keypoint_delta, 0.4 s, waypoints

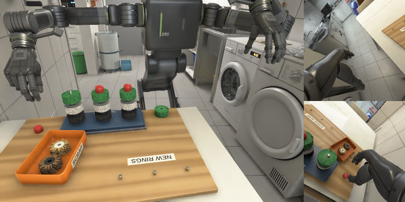R -362 258 499, 1 100 0, 24 0 -97, 43, tips 15 18 124, 23 75 125, 7 76 125, -10 40 66, -22 39 59. L 371 162 614, 0 100 0, -20 0 98, 96, tips 15 12 123, 21 -106 124, 4 -106 125, -13 -107 122, -28 -104 102. Base. Camera 421, 0 49 87, 100 -1 0

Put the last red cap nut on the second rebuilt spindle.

R467577493497501495497500504t500500500i500500500r500501500l500500499 L500500500 B500500500
